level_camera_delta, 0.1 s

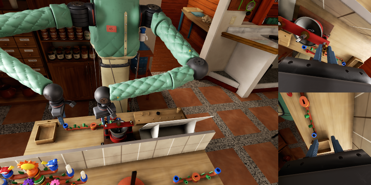R -382 763 609, 0 100 0, 20 0 -98, 43. L -129 743 590, 0 100 0, -89 0 -45, 17. Base. Camera 975, 6 65 76, 100 -9 0

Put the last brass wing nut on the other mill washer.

R500500500 L500505500500500500491 B500500500
